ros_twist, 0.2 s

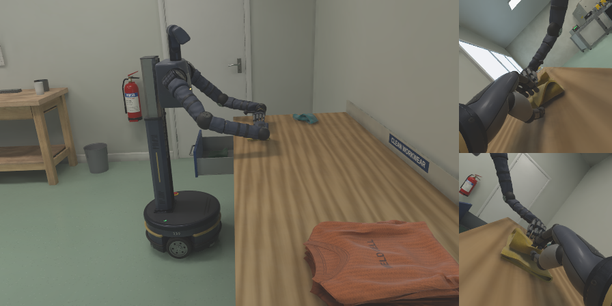R 534 -210 839, -2 71 -70, -2 70 71, 2, tips 16 44 121, 21 61 125, 4 60 125, -13 56 122, -28 57 109. L 531 -72 832, -2 -69 -73, 16 71 -68, 38, tips 15 -21 124, 21 -73 125, 4 -74 125, -12 -74 121, -27 -76 109. Base. Camera 479 -2319 1490, -5 94 -34, 100 4 -4

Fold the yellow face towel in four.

right_twist: {linear: {x: 0.000, y: 0.000, z: 0.000}, angular: {x: 0.00, y: 0.00, z: 0.00}}
right_gripper: {position: 0.000}
right_thumb: {thumb_x: 0.000, thumb_y: 0.000, thumb_z: 0.000}
right_index: {index_x: 0.000, index_y: 0.000, index_z: 0.000}
right_middle: {middle_x: 0.000, middle_y: 0.000, middle_z: 0.000}
right_ring: {ring_x: 0.000, ring_y: 0.000, ring_z: 0.000}
right_little: {little_x: 0.000, little_y: 0.000, little_z: 0.000}
left_twist: {linear: {x: -0.019, y: -0.053, z: -0.004}, angular: {x: 0.00, y: 0.00, z: 0.00}}
left_gripper: {position: 0.038}
left_thumb: {thumb_x: 0.000, thumb_y: 0.000, thumb_z: 0.000}
left_index: {index_x: 0.000, index_y: 0.000, index_z: 0.000}
left_middle: {middle_x: 0.000, middle_y: 0.000, middle_z: 0.000}
left_ring: {ring_x: 0.000, ring_y: 0.000, ring_z: 0.000}
left_little: {little_x: 0.000, little_y: 0.000, little_z: 0.000}
cmd_vel: {linear: {x: 0.000, y: 0.000}, angular: {z: 0.00}}
